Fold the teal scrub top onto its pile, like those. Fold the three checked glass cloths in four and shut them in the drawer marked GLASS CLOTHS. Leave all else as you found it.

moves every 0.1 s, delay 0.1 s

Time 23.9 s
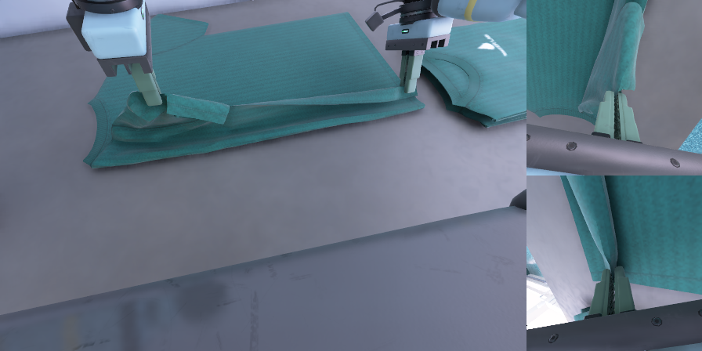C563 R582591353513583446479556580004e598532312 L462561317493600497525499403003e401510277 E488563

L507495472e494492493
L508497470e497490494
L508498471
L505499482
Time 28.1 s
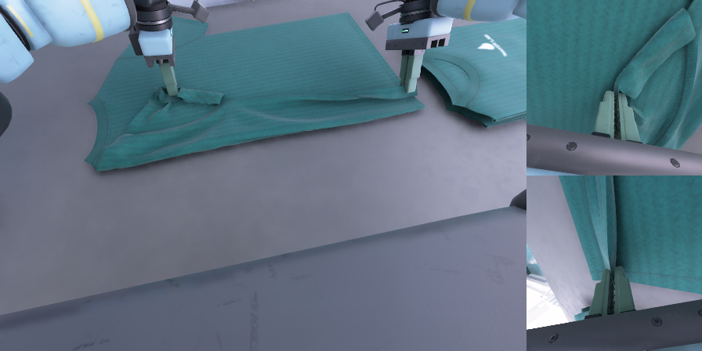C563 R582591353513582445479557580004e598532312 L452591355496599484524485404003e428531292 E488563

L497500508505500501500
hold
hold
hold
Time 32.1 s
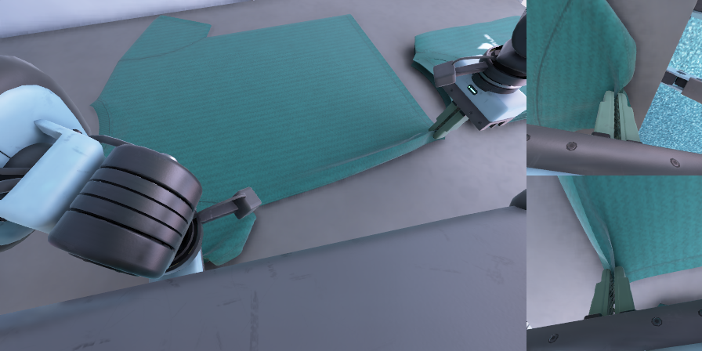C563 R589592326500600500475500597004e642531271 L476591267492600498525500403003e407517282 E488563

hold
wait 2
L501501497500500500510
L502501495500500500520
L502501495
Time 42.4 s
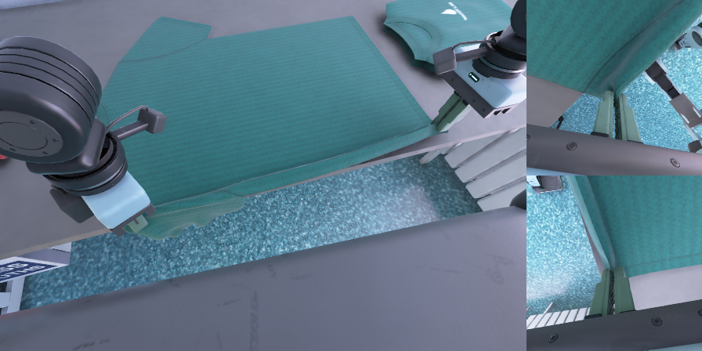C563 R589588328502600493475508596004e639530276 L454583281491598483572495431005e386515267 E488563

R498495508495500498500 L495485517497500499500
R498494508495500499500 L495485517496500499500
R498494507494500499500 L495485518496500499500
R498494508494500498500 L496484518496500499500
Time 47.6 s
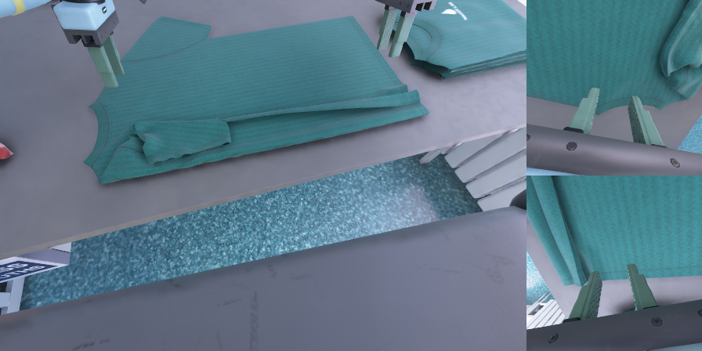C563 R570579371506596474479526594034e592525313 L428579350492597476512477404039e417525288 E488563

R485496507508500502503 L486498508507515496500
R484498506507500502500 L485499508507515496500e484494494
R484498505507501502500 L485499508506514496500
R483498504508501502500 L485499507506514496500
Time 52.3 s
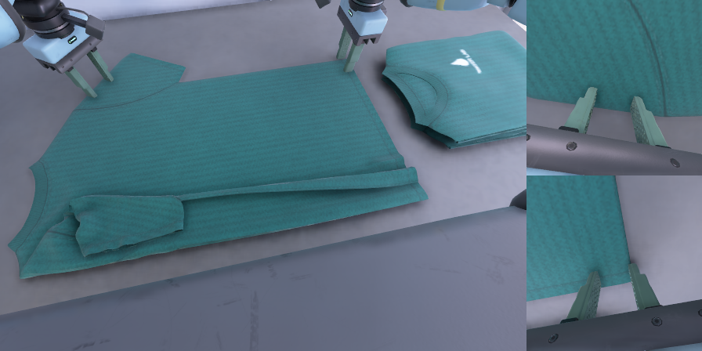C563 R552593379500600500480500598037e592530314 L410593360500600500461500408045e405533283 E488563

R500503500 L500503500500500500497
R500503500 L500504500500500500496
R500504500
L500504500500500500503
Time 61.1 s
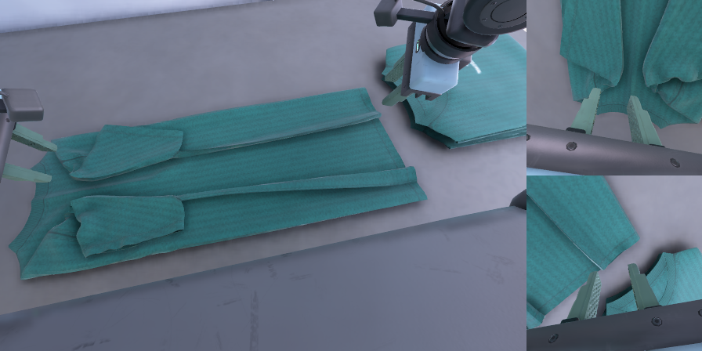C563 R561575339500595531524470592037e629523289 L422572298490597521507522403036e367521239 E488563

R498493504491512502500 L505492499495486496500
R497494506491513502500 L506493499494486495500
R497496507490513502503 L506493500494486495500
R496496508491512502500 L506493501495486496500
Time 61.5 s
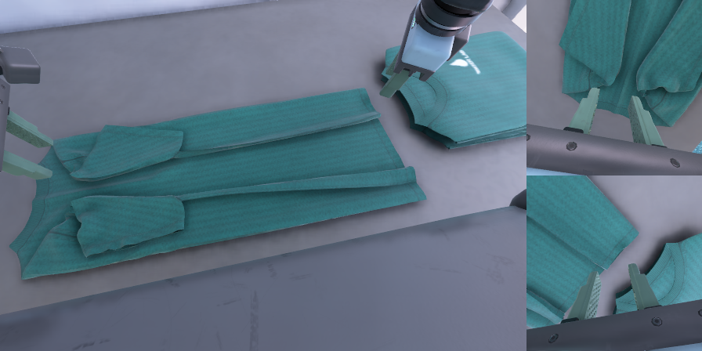C563 R560573341502598519540482590037e625521293 L424569298493599512527514405039e368519242 E488563

R496495510491512502500 L507494500495486496500
R495495512491513502500 L508495500495486495500
R495497512492512502500 L507496501495487496500
R497499508495507501500 L504498500496492498500
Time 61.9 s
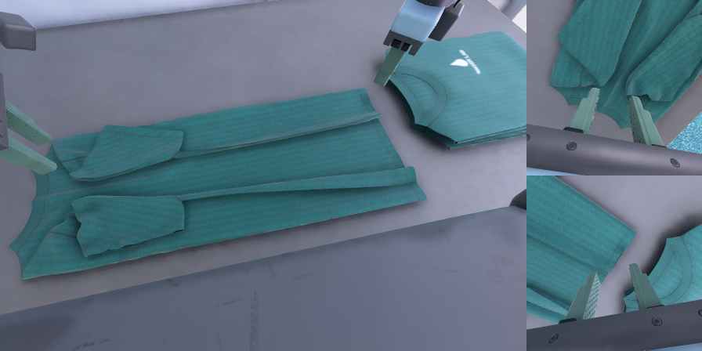C563 R558571346500600503559498581040e618520299 L427566298499600503550503413039e370518247 E488563

L502500500499497499500
L500500500
hold
R500500500
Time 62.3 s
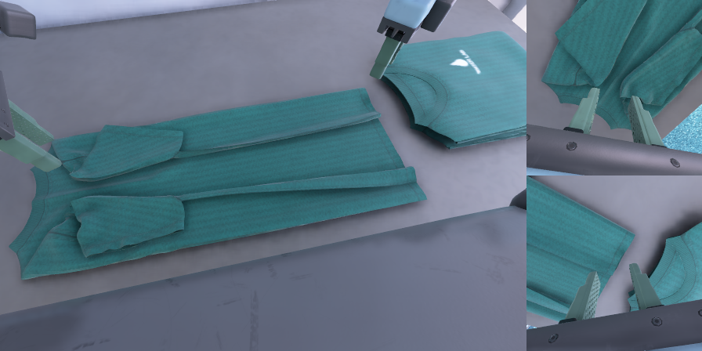C563 R557570347500600500562500578040e617520300 L428566298500600501554500416039e371518247 E488563

hold
R500497500 L500498500
R500492500e500507501 L500492500e499506502
R500484500501500500500e499510502 L501484500e500507505
R500478500e498504501 L501479500e501503505
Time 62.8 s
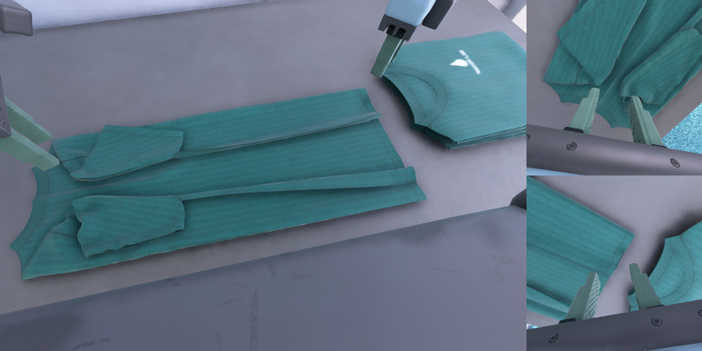C563 R557569347500600500562500578040e617524301 L428564299500600501554501416039e371521248 E488563

R500474500e496499502 L500474500e503500504
R499477500e495497502 L500477499e503497503
R499479500e496494501 L500479500e503493502
R500481500e496492500 L500481501e503492502
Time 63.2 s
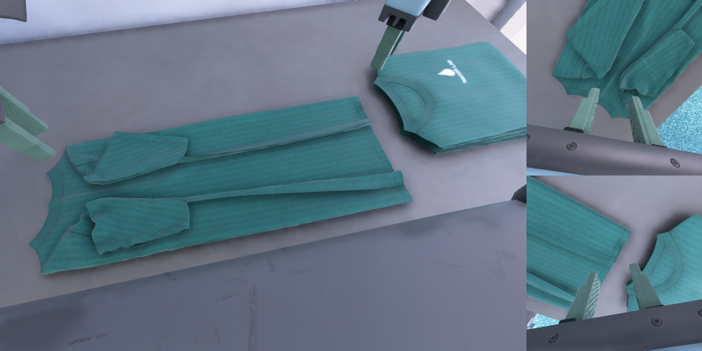C563 R557567349500600501562500578040e615531303 L427563300500600501554501416039e371528252 E488563

R500479500e496492500 L500479500e503492502
R500479500e495491500 L500479500e503491502
R499480500e495492500 L500480500e504491502
R500482500e494493500 L500482500e504493502
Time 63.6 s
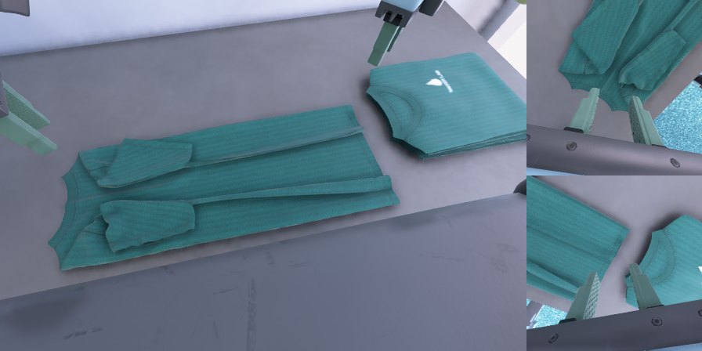C563 R556568352500600501562499578040e612537306 L427563303500600501554501416039e372534256 E488563

R500487500e495495499 L500486500e504495501
R500494500499500500500e494503500 Le504503502
R500500500e496507501
Re498505501
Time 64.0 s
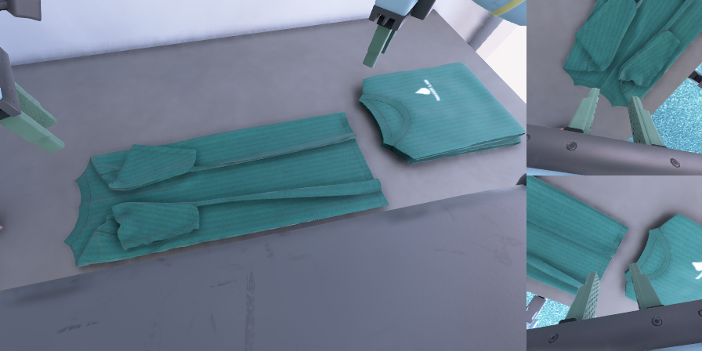C563 R556571354500600500562500578040e610545308 L426566305500600500554500416039e373542258 E488563

hold
hold
hold
B500498500
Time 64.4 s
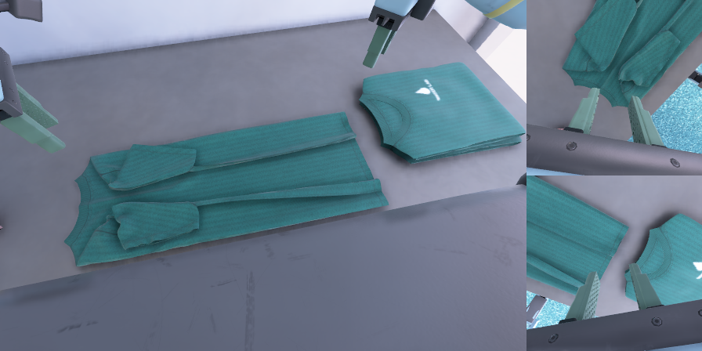C563 R556571354500600500562500578040e609545308 L426566305500600501554501416039e373541258 E488563

B500493500
B499487500
B499480500
B499475500
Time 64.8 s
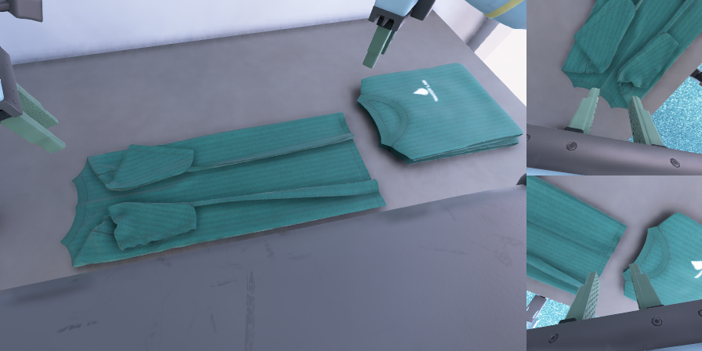C563 R556570354500600500562500578040e610545308 L426566305500600501554500416039e374541258 E488563

B499471500
B499468501
B499466501
B499466500
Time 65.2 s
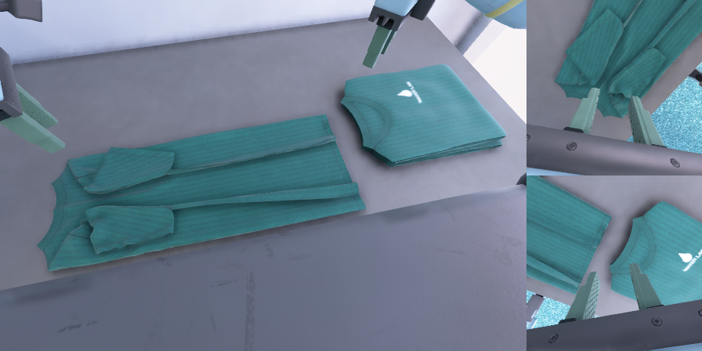C563 R556570354500600500562500578040e611545309 L426566305500600501554500416039e375541259 E488563

B499468500
B500471500
B500476500
B499481500
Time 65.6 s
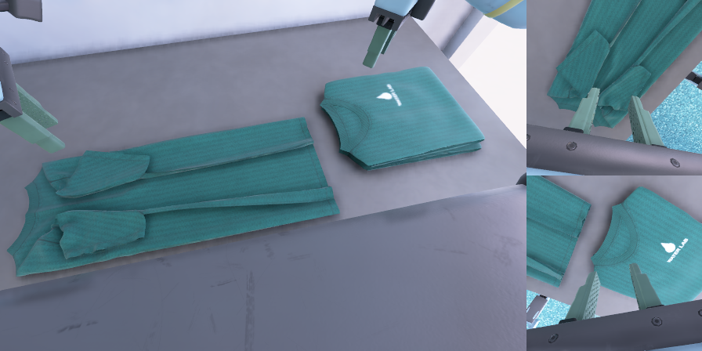C563 R556571354500600500562500578040e610545309 L426565305500600501554501416039e374541259 E488563

B499487501
B500493500
hold
hold
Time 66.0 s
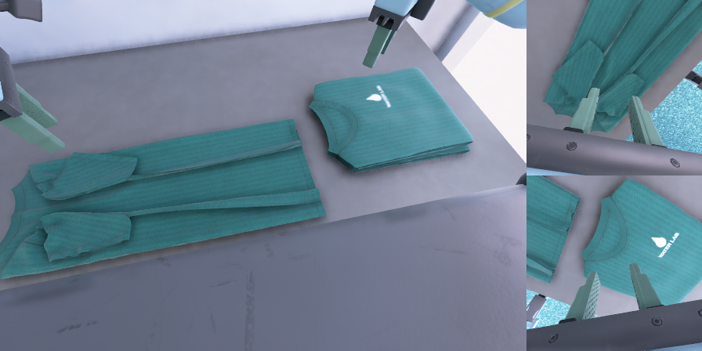C563 R556571354500600500562500578040e609545308 L426565305500600501554501416039e373541258 E488563

hold
hold
hold
hold
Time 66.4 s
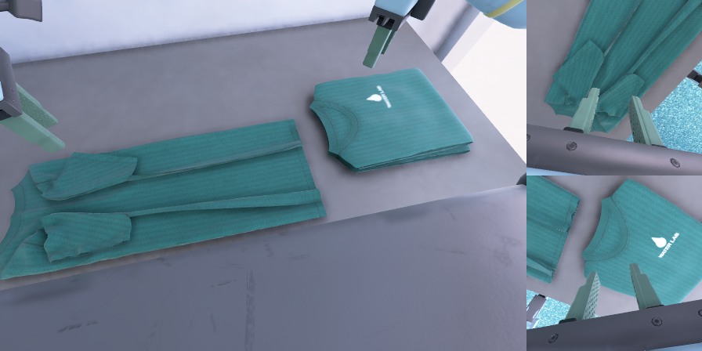C563 R556570354500600500562500578040e609545308 L426566305500600501554501416039e373541258 E488563

hold
R492505499500503500500e498498501 L516507496500495500500e502492504
R485511499500506500500e496496503 L533515493500489500500e505485509
R483513499500507500500e495495504 L539518493500487500500e509484514
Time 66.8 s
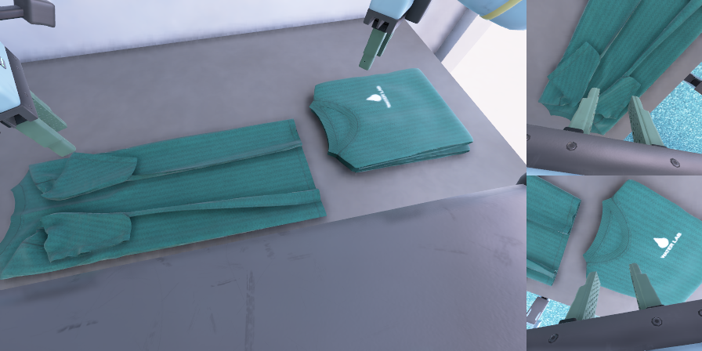C563 R552573354500600500566500576040e608544309 L433569304500600501560501420039e375538260 E488563

R484513499500508500500e495495504 L538517493500487500500e513491517
R484513499500508500500e495494503 L538517493500487499500e516500520
R483514499500507500500e495495503 L538517493500487499500
R484514499500507500500e493500504 L538518494500487500500
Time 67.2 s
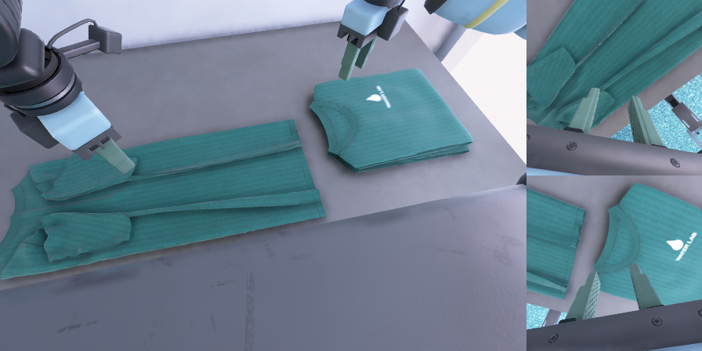C563 R545579354500600500574500568040e606542311 L450577301500600500575501434039e382537269 E488563

R484514499500508500500 L538517495500488499500
R485514499500508501500 L538517496500488499500
R485514499500507501500 L538517496500487500500
R485515499501507500500 L538517497500487500500
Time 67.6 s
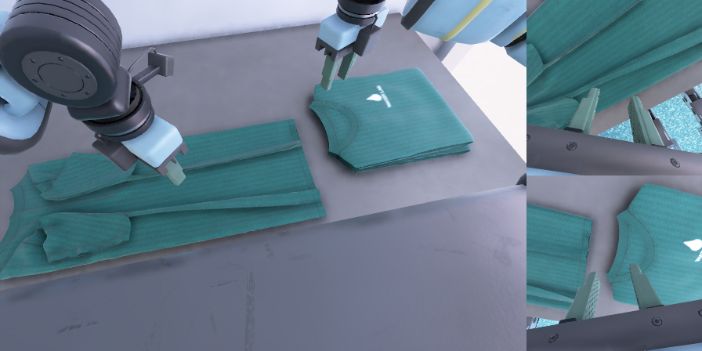C563 R538585353500600500581500558040e602544313 L467584299499600500586501450039e394541280 E488563

R485516499501507500500 L538517497500487499500
R486515499500507500500 L538517498500487499500e531509517
R486514499500508500500 L538517499500487500500e532508516
R486515499500508500500 L538517500500487500500e533510514
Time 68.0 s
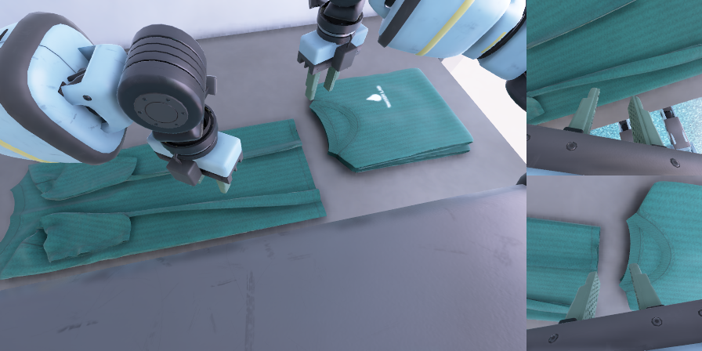C563 R532592353500600500587500549040e597548314 L484592298500600500595500468039e408545288 E488563

R486517499500507500500 L538517500500487499500e534511512
R486516500500508500500 L538517500501487499500
R486517499500508500500 L538517500500487500500
R487516499500508501500 L538517501500487500500
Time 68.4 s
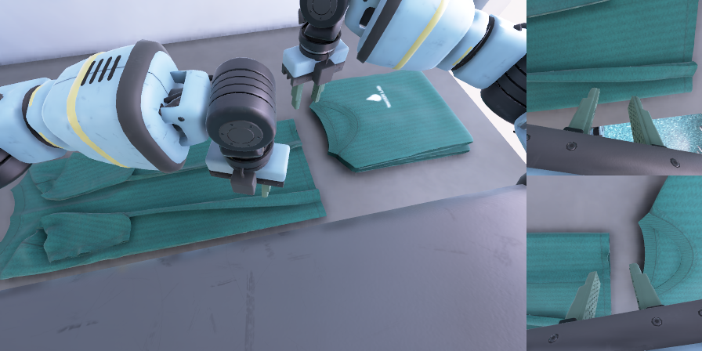C563 R526599352500600500593500538040e592552315 L501600298500600500599500488039e424551292 E488563

R488517499500508501500 L538517502501487499500
R488517499500508500500 L538517502500487499500
R487517499500507500500 L538517502500487500500
R488518499500507500500 L538517503501487500500e538507499
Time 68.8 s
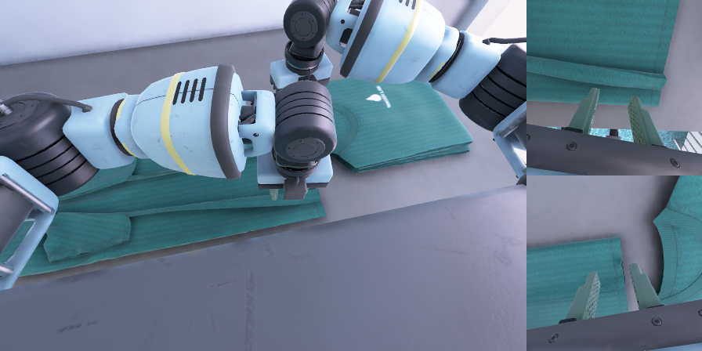C563 R520607352500600500596500526040e587556316 L518607299500600500600500508039e441556293 E488563

R489517499500507500500 L536515503501488499500e535505498
R493510500501505500500 L522509502500493499500
hold
hold
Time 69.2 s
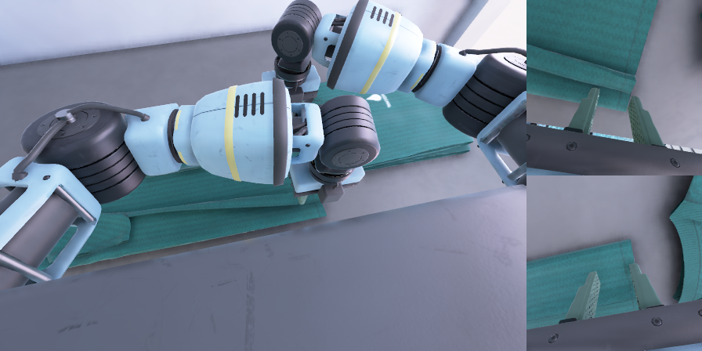C563 R517611352500600500598500519040e584558316 L527612300500600500598500520039e451557292 E488563

hold
R501507502500500500503 L500507498500500500503
R502515504499500500504 L499515497501500500505
R501518505 L499517496
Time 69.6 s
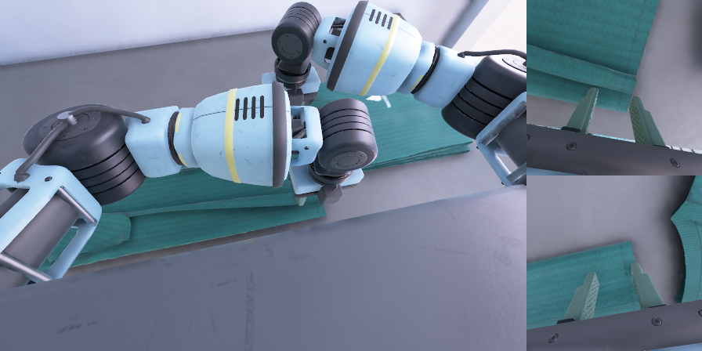C563 R517615353500600500598500519044e584560315 L527615299500600500598500520044e450559292 E488563

R501515505e498503499 L499515496
R501509502 L500510498
hold
L500500500
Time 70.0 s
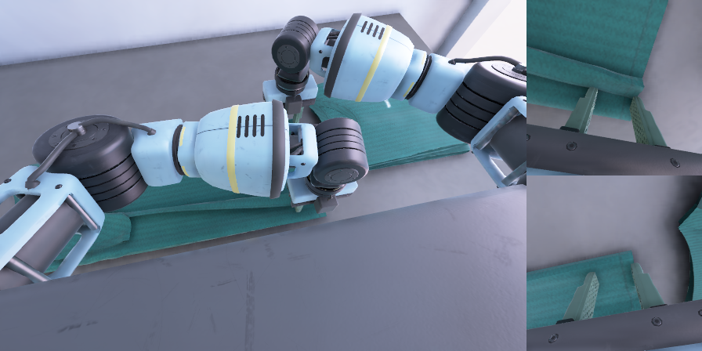C563 R518619354500600499598500519044e583561315 L527619298500600501598500520044e450562291 E488563

R500500500
hold
R500502500 L500501500
R500503500 L500502500
R500503500 L500503500
R500503500 L500503500
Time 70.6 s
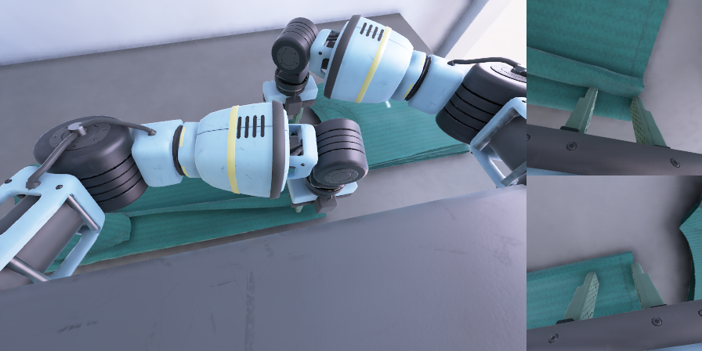C563 R518620354500600499598500519044e583561315 L527620298500600501598500520044e450562291 E488563

R500503500 L500503499
R499503500 L500503500
R499504500 L500503500
R500504500 L500504500
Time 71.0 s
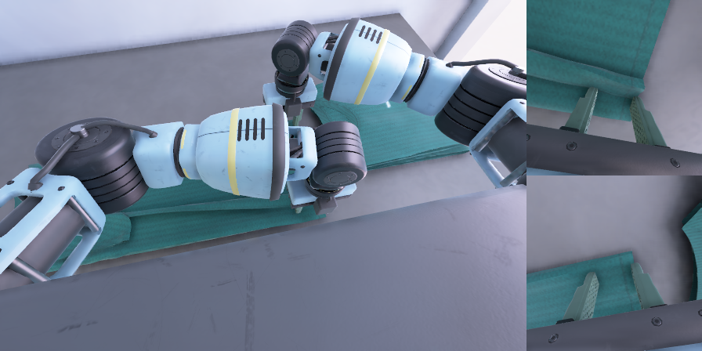C563 R517621354500600499598500519044e583562315 L527621298500600501598500520044e450562291 E488563

hold
hold
R500503500500500500494 L499503500499500501494
hold
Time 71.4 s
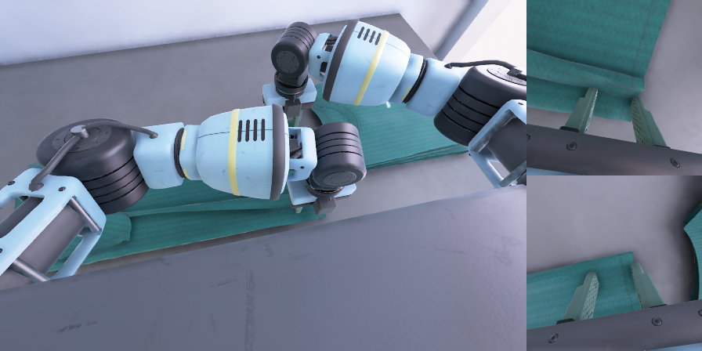C563 R518621354500600500598500519044e583562315 L527621298500600501598500520042e451563291 E488563

R499503500500500500490 L498503500500500500494
R498503500 L497503500
R497503499500500500493 L497503500500500500494
L497503500
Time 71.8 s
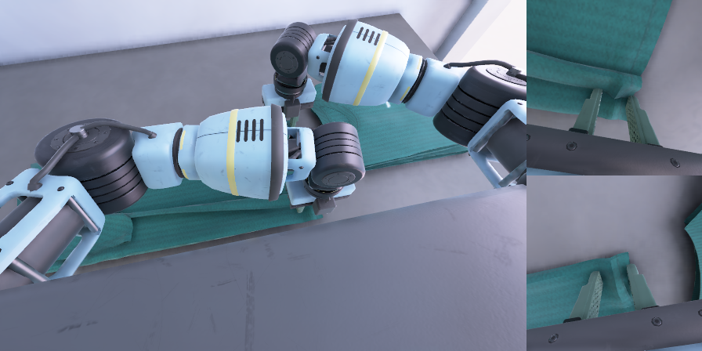C563 R517621354500600500598500519028e582562315 L527621298500600501598499519028e450563291 E488563

R498503500499499500495 L497503500499500501494
R498503500 L497503500
R498504499500500500493 L496503500500500500493
R498503499 L496503500500500500500
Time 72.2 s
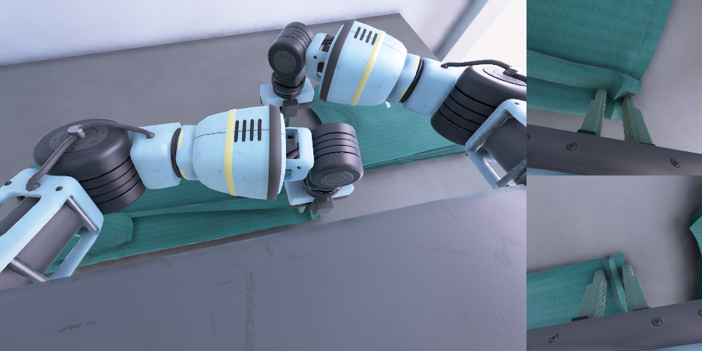C563 R516621354500600500598500520017e582562315 L526621298500600501598500519016e449563291 E488563

R498503499500500500494 L496503500499500501495
R498504500 L497503500
R498503500499500500496 L497503500500500500496
R498503499 L496503500
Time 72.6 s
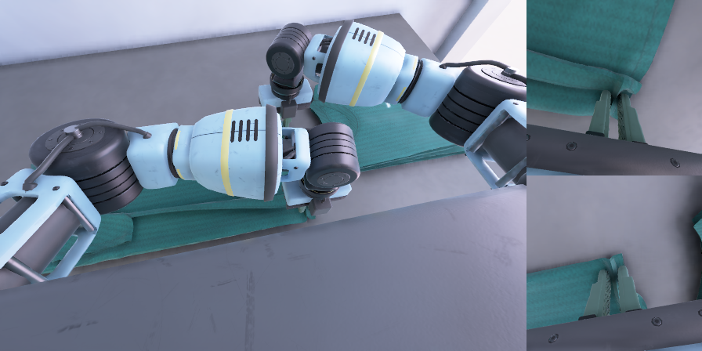C563 R515621354500600500598500520009e581562315 L525621298500600501598500519006e448563291 E488563

R498504499 L496503500500500501495
R498504499 L497504500
R498503499 L497503500
R498503500
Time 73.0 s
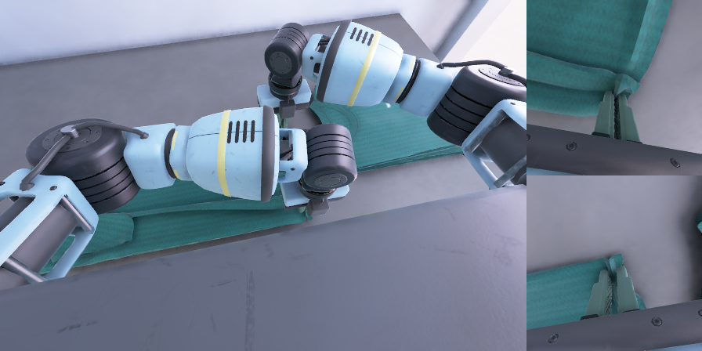C563 R514621354500600500598500520009e580562315 L524621298500600501598500519003e447563291 E488563

L498504500
hold
L499503500
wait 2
R491488498500500502500 L490489498499499500500
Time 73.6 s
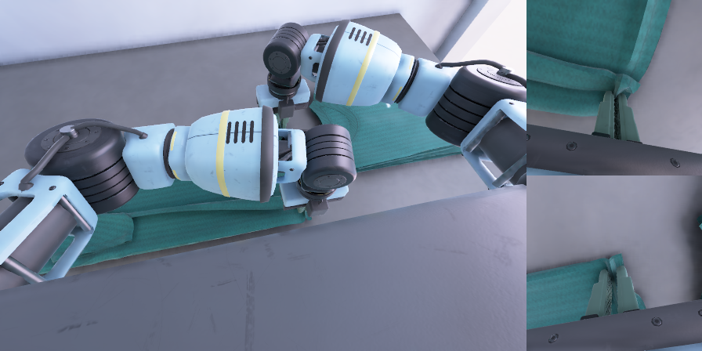C563 R514621354500600500598500520009e580562315 L524621298500600501598500519003e447563291 E488563

R483474496499500505500 L482474496498499500500
R478467496499500506500 L478467496499499499500
R477468495499501505500 L478469495499500498500
R476470495499501506500 L476471495500500497500
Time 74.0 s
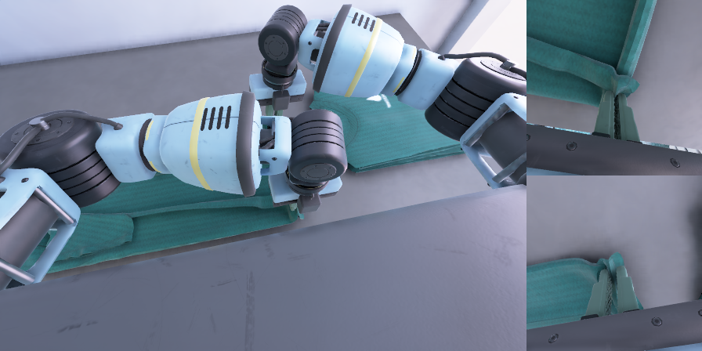C563 R507610352494600499598506519009e577559317 L516610296501600500598499520003e437558293 E488563

R474472495499500507500 L474473495500500497500e469487500
R473473495499500506500 L473473495500500497500
R472473494498500506500e485489504 L473474494500500496500
R472475494498500507500e485489503 L471475494501500496500
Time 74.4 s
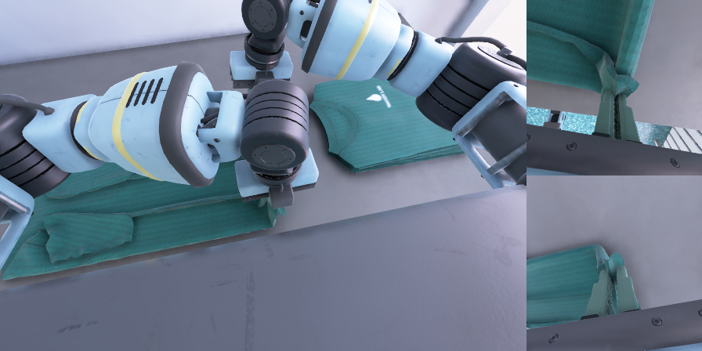C563 R495598350484599497597516519009e571555318 L505598293507600501598493520003e423553291 E488563

R471475494499500507500 L471475494501500497500
R471475494499500507500 L471475494500500497500
R472475494499500506500 L471475495500500496500
R472474494499500506500 L471474495500500496500
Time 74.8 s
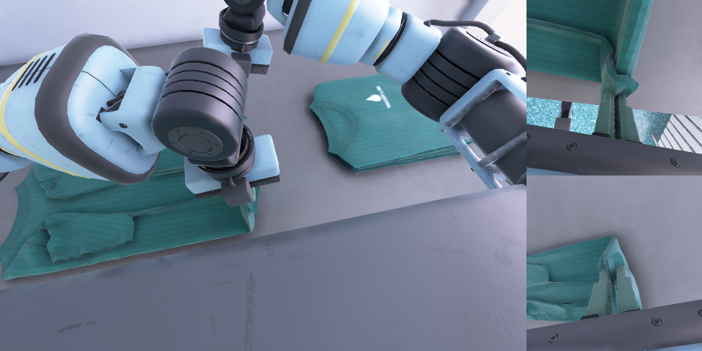C563 R482587347474596495595526518008e563551319 L492587291512599502597487519003e408549287 E488563

R472475494498500506500 L472475494500500497500
R472474495498500506500 L472475494500500497500
R472474495499500506500 L472474495500500497500
R472474494499500506500 L472474495501500497500
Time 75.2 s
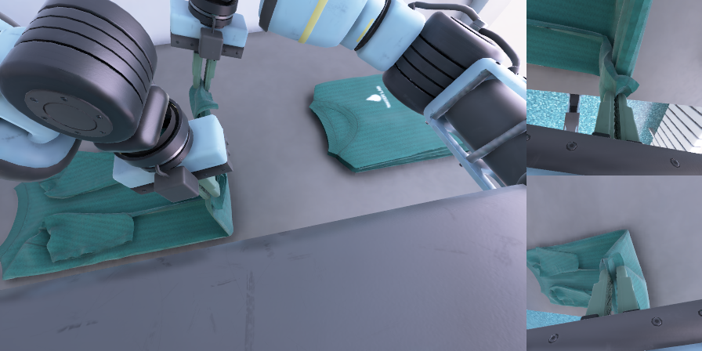C563 R471577345467594493592534518008e557548319 L481577289517598503597482519003e398546282 E488563

R472474494499500506500 L472475495501500497500
R472474494499500506500 L472474495500500497500
R471475494499500506500e480484497 L472474495500500497500
R471474494499500506500 L471475495500500497500
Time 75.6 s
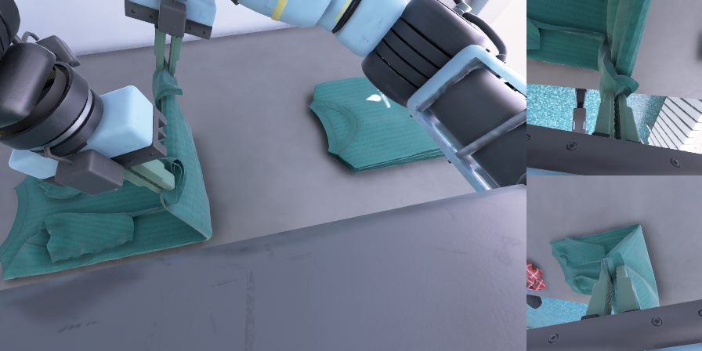C563 R457564342458590491589543517008e545541318 L467564286523597504595477519003e383540270 E488563

R472474494499500506500 L471475495500500497500
R471474494499500506500 L472474495501500496500
R473477495499500505500 L474476495501500497500
R484485496500500504500 L483486497
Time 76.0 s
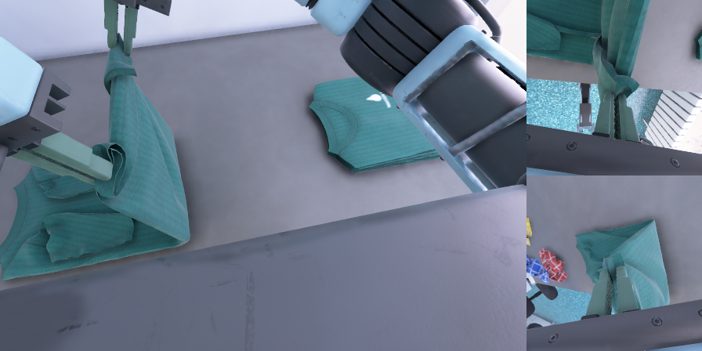C563 R445552340450586490584551516008e535534315 L454552284528596505594471519003e373536259 E488563

L495496499
R501500501
hold
L500500500500500499500
